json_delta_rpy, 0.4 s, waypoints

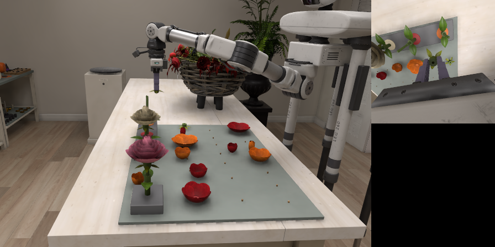R 818 -159 1125, 0 0 -100, -18 -98 0, 20. Base. Camera 1053 999 1381, -29 -90 -33, -96 29 4

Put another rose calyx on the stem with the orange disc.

{"arm": {"position": {"x": 25.7, "y": -56.6, "z": -9.2}, "rotation": {"roll": 0.0, "pitch": -0.3, "yaw": 0.0}}}
